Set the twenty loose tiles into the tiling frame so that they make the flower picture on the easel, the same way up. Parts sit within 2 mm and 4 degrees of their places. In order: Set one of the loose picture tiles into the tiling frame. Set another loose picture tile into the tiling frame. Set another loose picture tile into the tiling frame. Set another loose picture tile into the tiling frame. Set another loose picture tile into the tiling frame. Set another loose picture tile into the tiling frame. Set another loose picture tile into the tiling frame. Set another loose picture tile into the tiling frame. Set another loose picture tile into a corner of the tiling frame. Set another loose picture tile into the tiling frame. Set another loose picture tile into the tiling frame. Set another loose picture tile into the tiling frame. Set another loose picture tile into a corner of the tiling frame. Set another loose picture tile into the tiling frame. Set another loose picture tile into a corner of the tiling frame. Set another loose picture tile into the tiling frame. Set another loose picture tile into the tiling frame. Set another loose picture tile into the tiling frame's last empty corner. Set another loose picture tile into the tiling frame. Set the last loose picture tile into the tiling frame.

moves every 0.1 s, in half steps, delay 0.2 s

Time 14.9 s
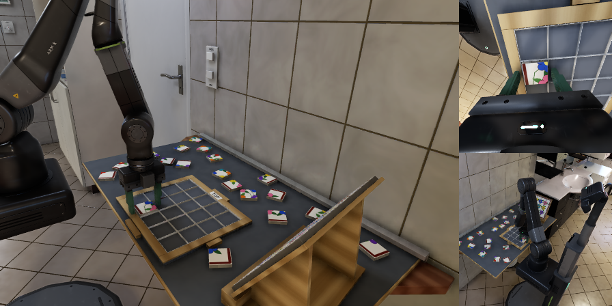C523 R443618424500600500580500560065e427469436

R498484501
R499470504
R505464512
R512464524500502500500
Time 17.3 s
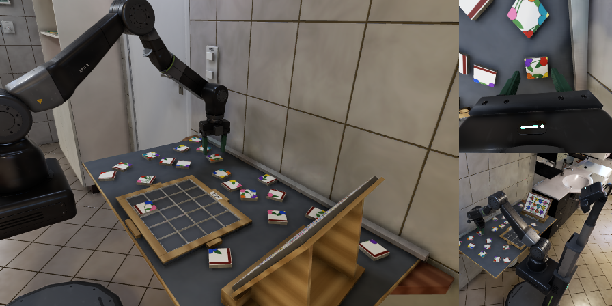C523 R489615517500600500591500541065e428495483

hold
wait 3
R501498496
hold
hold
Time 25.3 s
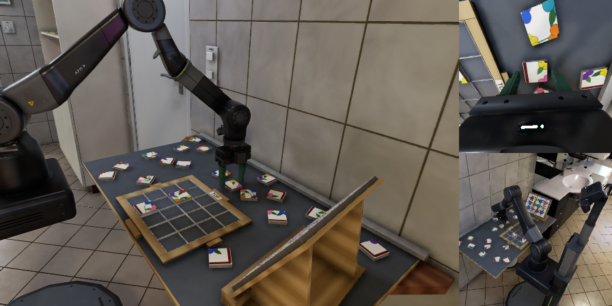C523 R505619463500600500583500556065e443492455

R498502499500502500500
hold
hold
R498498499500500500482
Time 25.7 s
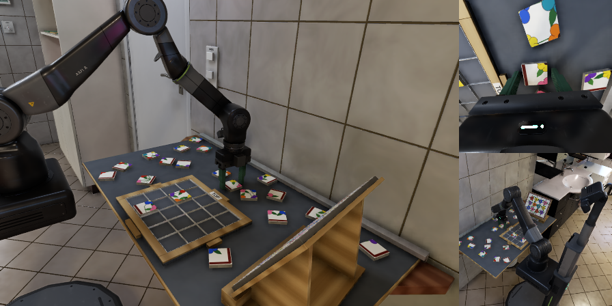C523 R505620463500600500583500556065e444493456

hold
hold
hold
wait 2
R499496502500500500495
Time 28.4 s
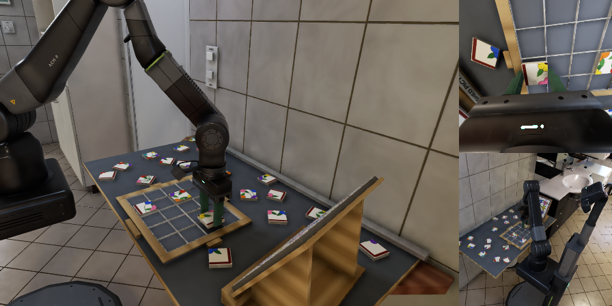C523 R490614407500600500440500580051e440480423

hold
hold
R498508501
R498516501
R498516501
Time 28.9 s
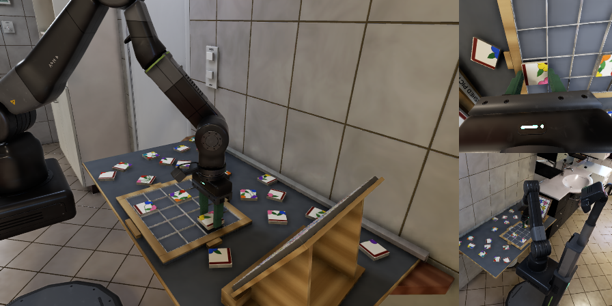C523 R490615407500600500439500580051e440480423

R498512499
R498506499
hold
hold
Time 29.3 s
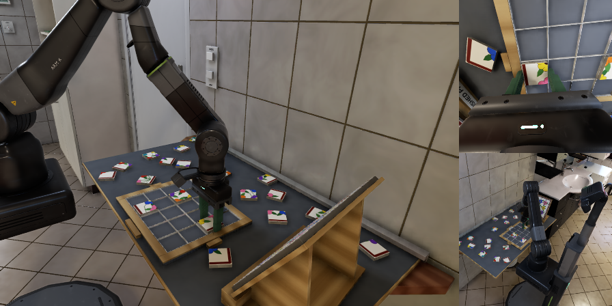C523 R490618407500600500440500580051e442482423

R498500501500500500515
hold
hold
hold
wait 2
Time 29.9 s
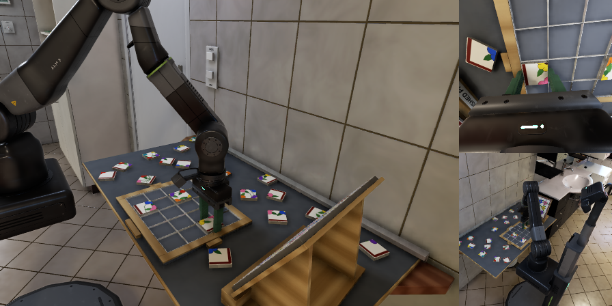C523 R490618407500600500440500580059e442482423

R498492499
R498478499
R502466507
R508462517501500498500
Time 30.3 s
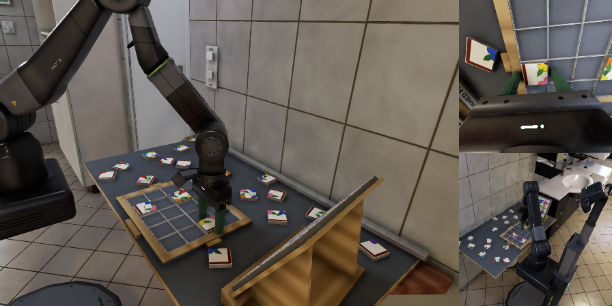C523 R490617407500600500439500580066e441481423

R522464538
R540468562503498497500
R554478585503496497500
R562488595504496495500
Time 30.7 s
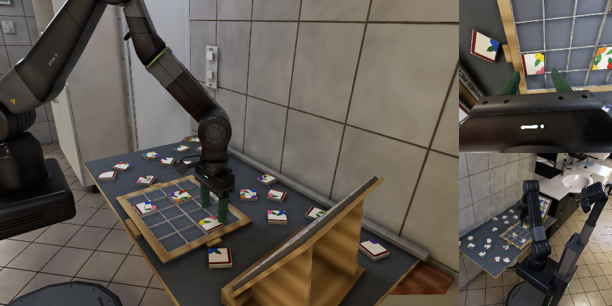C523 R494610413501600500439500579066e438478427

R564494600504498495500
R564496600506498495500
R564500600506496495500
R564502600504496493500
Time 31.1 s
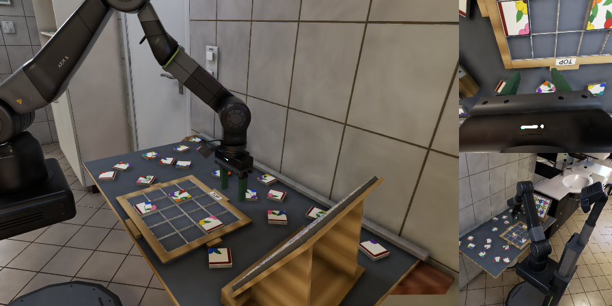C523 R509607434504600503438500578066e442484438

R564510600504498493500
R564520600506498495500
R562530593506496495500
R553534582504496495500
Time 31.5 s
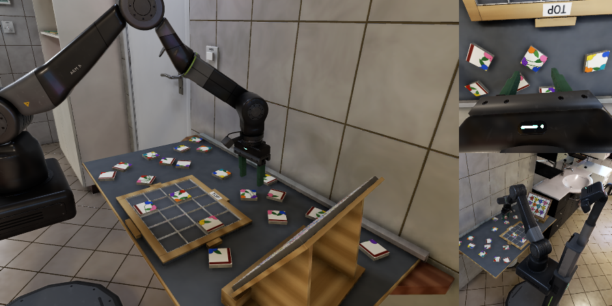C523 R524609456508600506436500577066e448495449

R538530561504498495500
R521522535
R508516515
R501516502
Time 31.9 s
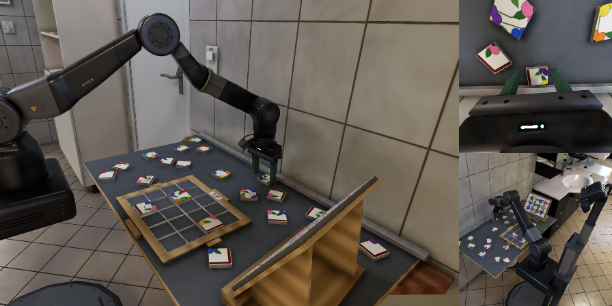C523 R534616472510599509434500575066e452506456

R498512499
R498506499
R498500499
hold
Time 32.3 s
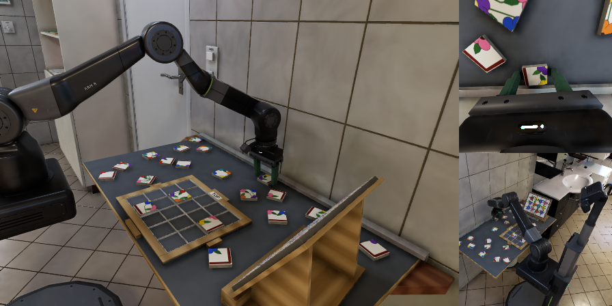C523 R535620474510599509434500575066e453509457

hold
R498498499500500500482
hold
hold
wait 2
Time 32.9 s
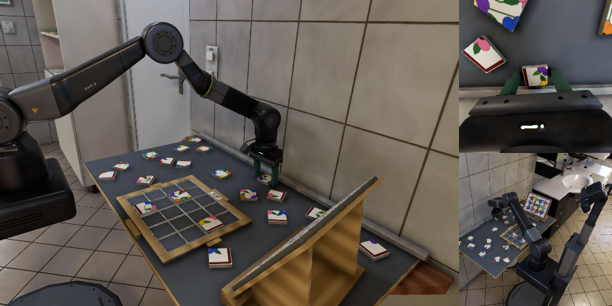C523 R535620474510599509434500575065e453509457

hold
R498490501
R498476501500500500495
R495462496
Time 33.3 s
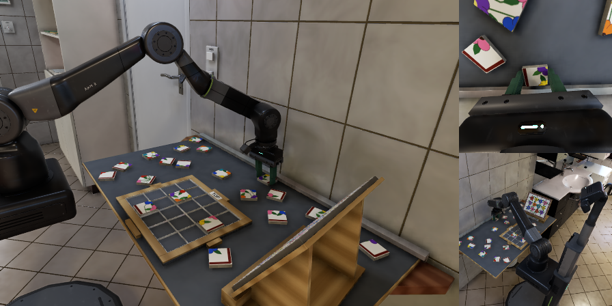C523 R535619474510599509434500575051e453509457

R492456491
R480458475
R462464451500502500500
R444472427
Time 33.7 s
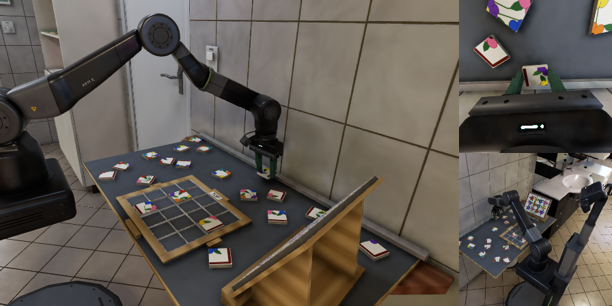C523 R533611471510599509434500575050e450502455

R430482411500502500500
R423490400
R420494397500502500500
R422498398500504500500
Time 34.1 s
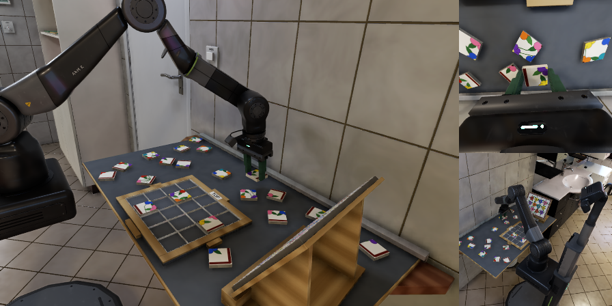C523 R519607452511599510435500576050e443487445

R422498398
R422498398498502501500
R420498397498504501500
R420502397
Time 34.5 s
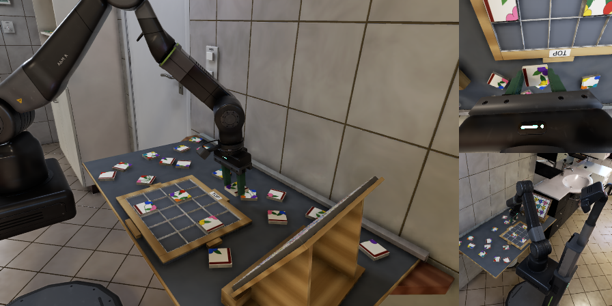C523 R502607429511599509437500578050e437477432

R422510398500502500500
R428518406500502500500
R435522416
R452520438498502501500
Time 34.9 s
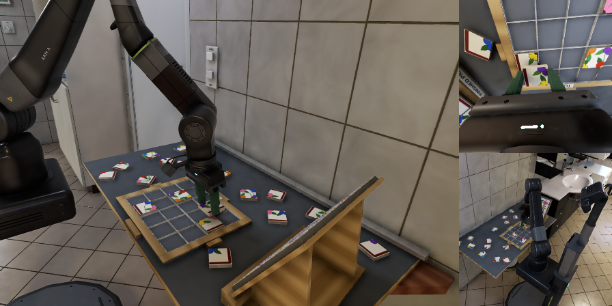C523 R485610407511599509439500579050e433473419

R470516466
R485512487
hold
hold
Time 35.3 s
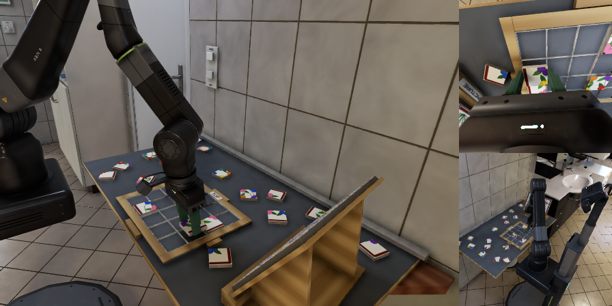C523 R478614398511599508439500580050e433473414

hold
R498508499
R498518499501500498500
R500518500
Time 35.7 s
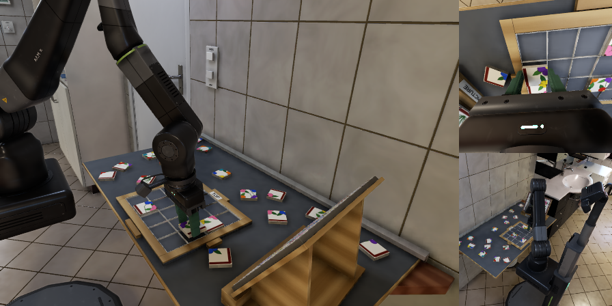C523 R478615398511599508439500580050e434474413

R500510500
R498504499
hold
hold
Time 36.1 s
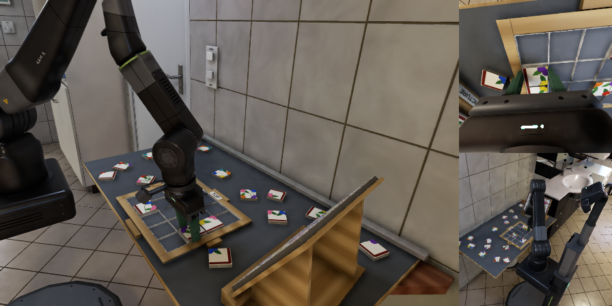C523 R478618397511599509439500580050e436476413

R498500501500500500515
hold
hold
hold
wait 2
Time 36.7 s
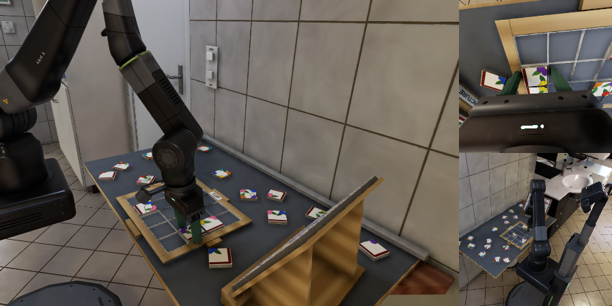C523 R478618398511599508439500580065e436476413

R498498499
R498486499
R499472502500502500500
R500464513500506500500
R504462528500512500500
R511468555498524501500
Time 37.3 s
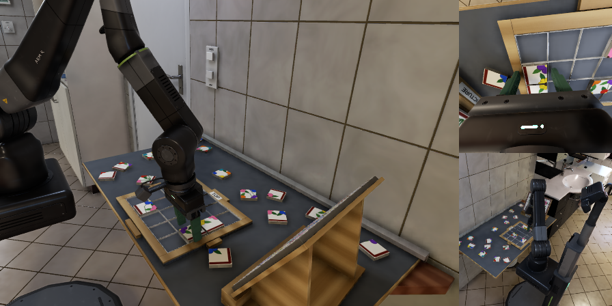C523 R478615398511599508440500580065e434474413

R516474582497538503500
R518484601498546506500
R520490608499550504500
R522496611499552504500
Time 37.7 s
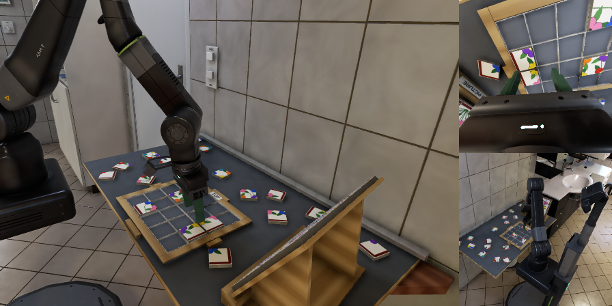C523 R480608409511599505456500590065e430470422

R524498611501552504500
R522500611501552504500
R522500611501552504500
R522500611503552505500
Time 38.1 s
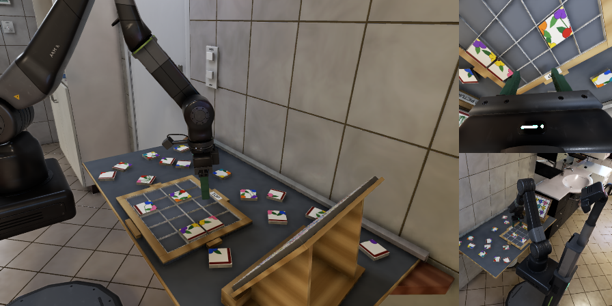C523 R487607437508600500498500600065e430473442

R522506609503552505500
R522518609503552505500
R521528606503550505500
R517532597503544503500
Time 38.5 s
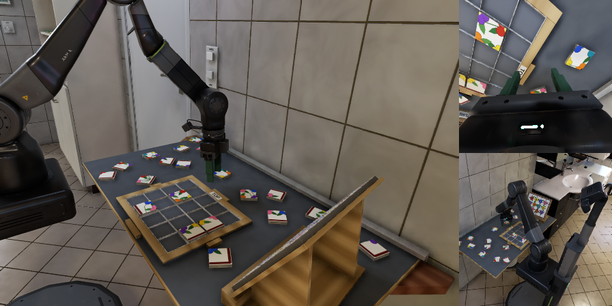C523 R492609461503600498537500593065e433480456

R516532582504538501500
R510526551502526501500
R503520524502512501500
R500518508502504501500
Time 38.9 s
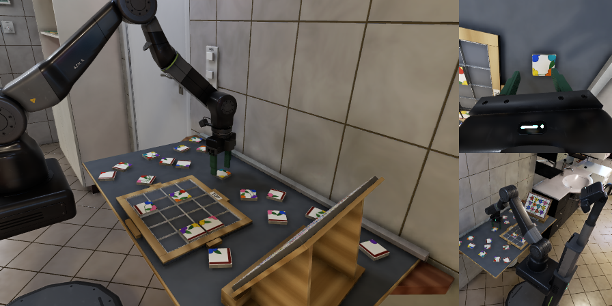C523 R496616481500600499564500577065e436489466

R499516502
R500510500
hold
hold
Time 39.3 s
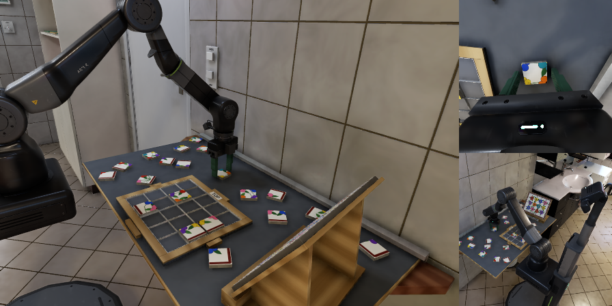C523 R497620483500600500567500575065e437492467

hold
R498498499500500500482
hold
hold
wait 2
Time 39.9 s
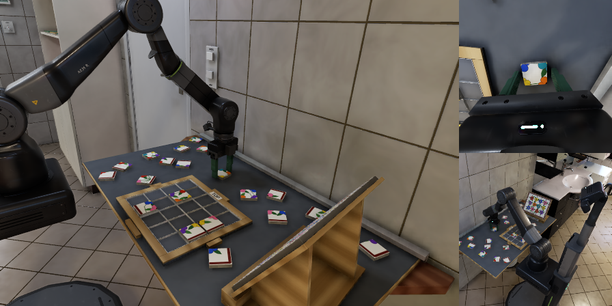C523 R497620483500600500567500575063e438492467

hold
R498490499
R498476499501500498495
R499462498501498498500
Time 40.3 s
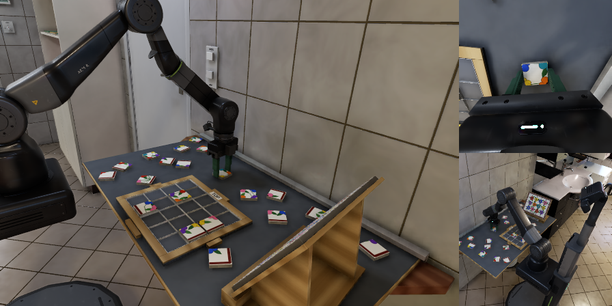C523 R497620483499600500567500575051e437492467

R497456497500496500500
R495458490500484500500
R490464478500466500500
R485472466500450500500
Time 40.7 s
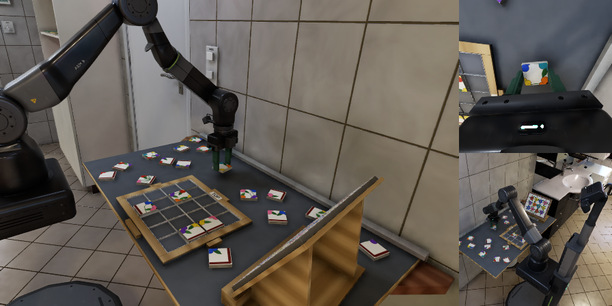C523 R496611482500600500562500578050e434486465

R481482457500438500500
R480490455500432500500
R480494455500428500500
R478498454500428500500
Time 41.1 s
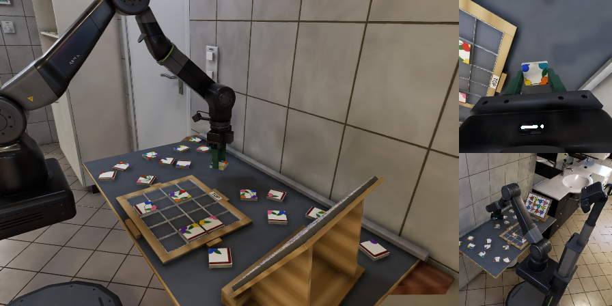C523 R493607475500600500528500596050e432481461

R478498454498428499500
R480498455498428499500
R480498455499428502500
R480498455500430500500
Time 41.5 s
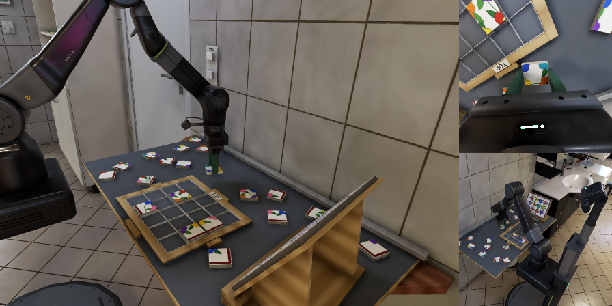C523 R489607465500600500473500596050e430478456

R481498453500430500500
R478498454500428500500
R478498454500428500500
R478498454498428499500
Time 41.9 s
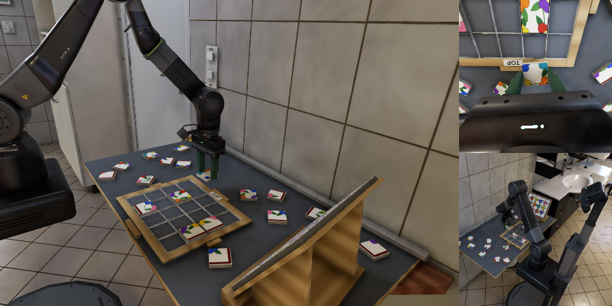C523 R484607453500600500422500563050e429474449

R480498455498428499500
R480498455500428500500
R478498454500428500500
R480502455500428500500
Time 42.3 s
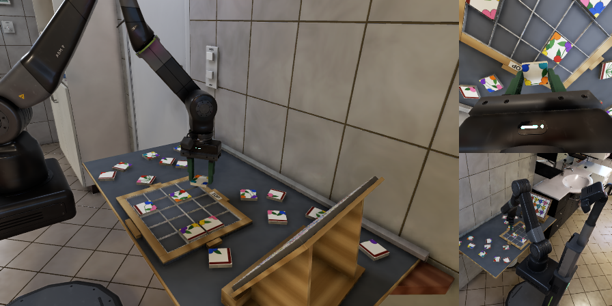C523 R480607443500600500401500513050e428472444

R480510455500428500500
R481518459500432500500
R482524463500440500500
R486524471500456500500
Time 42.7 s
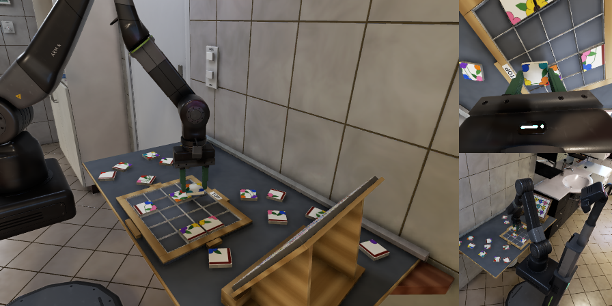C523 R476610433500600500409500460050e429471439

R491518483500476500500
R495508494500488500500
R496502499
hold
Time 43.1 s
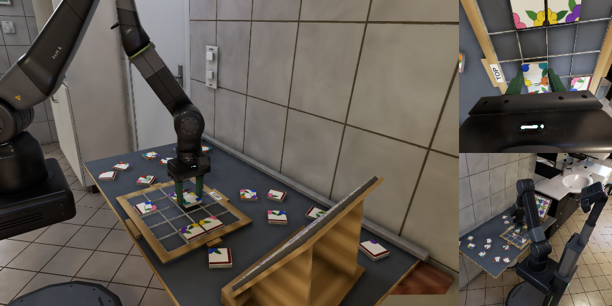C523 R474614429500600500420500440050e432473437

hold
hold
R498508499
R498516499
R500516500
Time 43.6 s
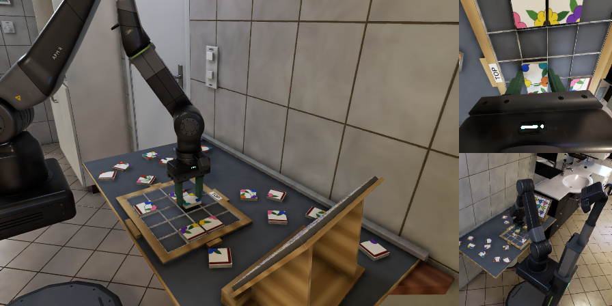C523 R474615429499600500420500440050e433474437

R500512500
hold
hold
hold
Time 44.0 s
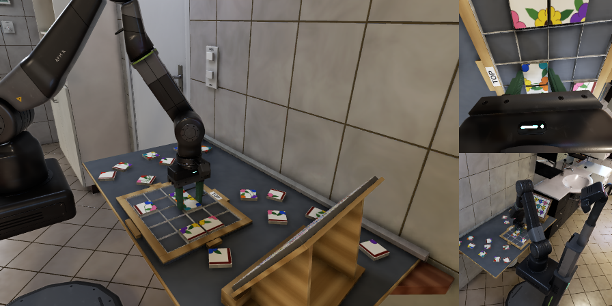C523 R474618429500600500420500440050e435476437

R498500499500500500515
hold
hold
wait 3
R498490501
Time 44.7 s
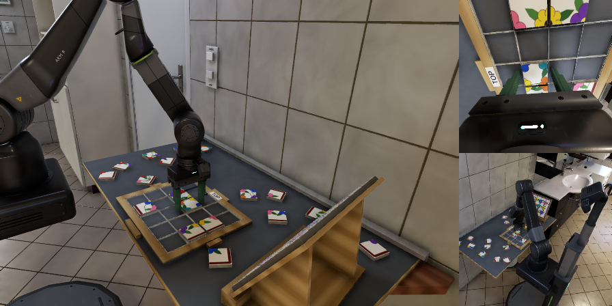C523 R474618429500600500420500440065e435476437

R498478501
R496468507501502498500
R499462518501506498500
R499462546500512500500
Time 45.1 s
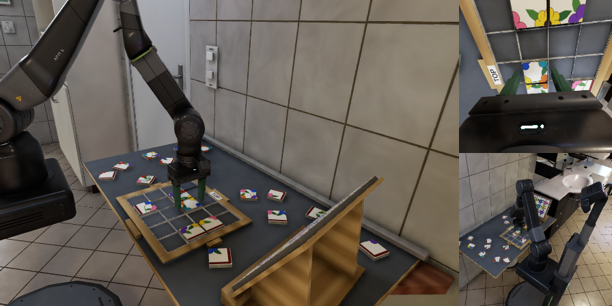C523 R474614429500600500420500440065e432473437

R500468579500522500500
R501478604500530500500
R501488617500532500500
R499494623500534500500
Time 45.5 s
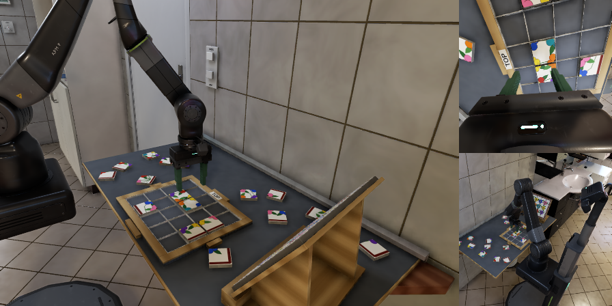C523 R475608445500600500411500454065e426470445

R501496625500536500500
R501498623500536500500
R501500623502536501500
R501498623502536501500
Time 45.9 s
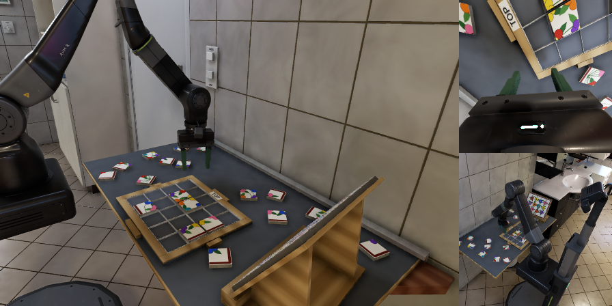C523 R475607470500600499403500475065e423472457

R501498623502536501500
R501500623501536498500
R501504623501536498500
R501514623502536501500
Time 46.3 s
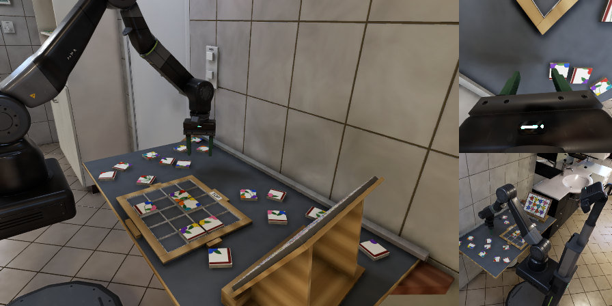C523 R476607501500600499400500506065e420479474

R502524621502534501500
R500530613502532501500
R500534600502530501500
R501530573501522498500
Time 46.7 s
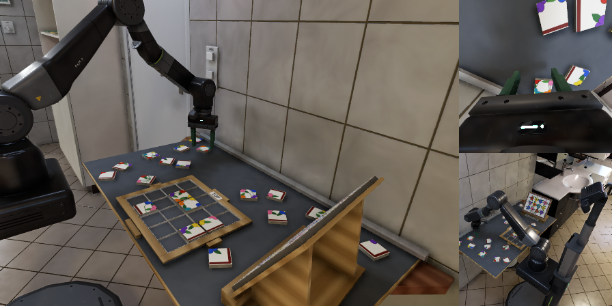C523 R477612528500600500405500532065e420492489

R500524542501512498500
R499518516502506501500
R501516504
R501512498
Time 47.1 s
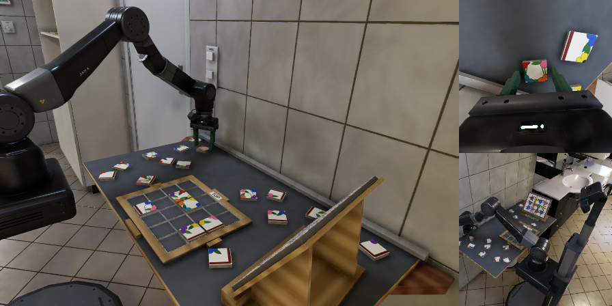C523 R477618539500600500410500543065e420501495

R499506498
R499500498
hold
hold
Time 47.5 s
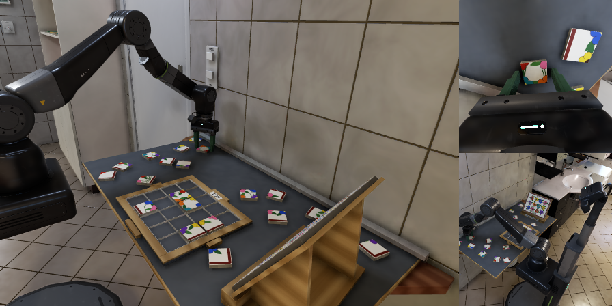C523 R477620539500600500410500543065e421502496

hold
hold
R501498496
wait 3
R499498498500500500482
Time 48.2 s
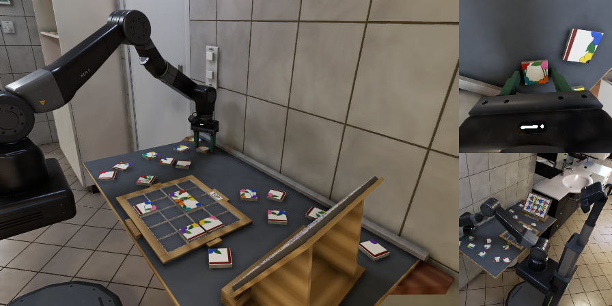C523 R477620539500600500410500543065e421502496

hold
hold
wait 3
R498490499500500500495
R498474499
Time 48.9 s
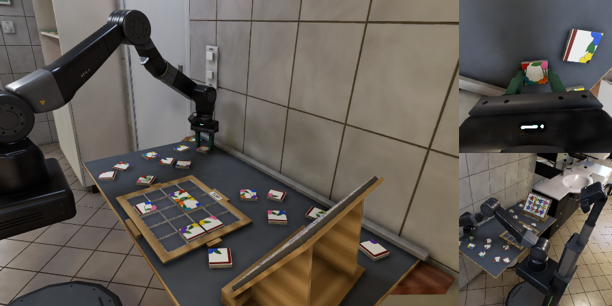C523 R477620539500600500410500543051e421502496

R499462496
R499456489
R496458470500504500500
R493462440500508500500
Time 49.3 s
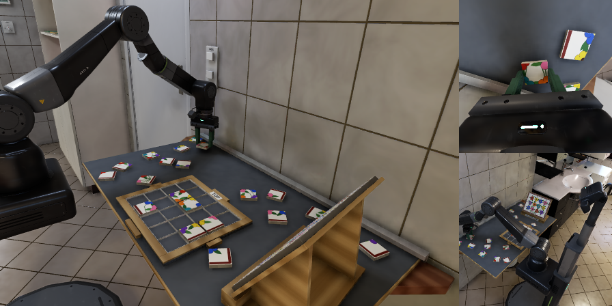C523 R477613538500600500410500543050e419497494

R490472412500510500500
R488482390500512500500
R485492379500514500500
R485496375500514500500
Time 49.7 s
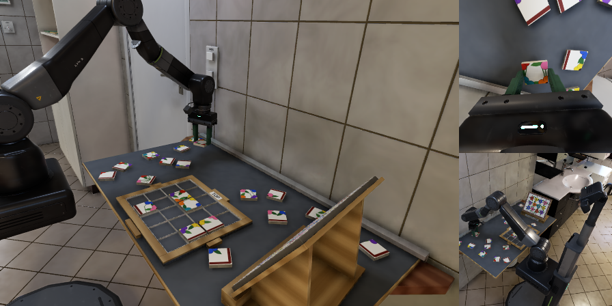C523 R475607520500600500413500550050e418485483

R485498375500514500500
R486498377498514499500
R486498377498514499500
R484498377500514500500
